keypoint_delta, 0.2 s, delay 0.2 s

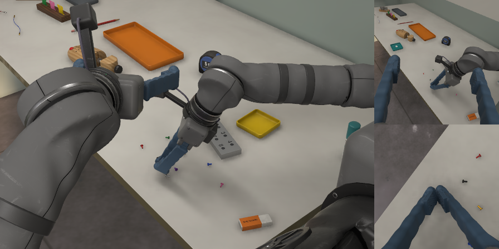R -74 693 794, -51 86 7, 14 0 99, 0. L -102 369 625, 9 36 93, 99 5 -12, 124. Camera 726, -2 59 80, 100 3 0

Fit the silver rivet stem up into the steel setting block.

R501509501499499499499499499 L500500500
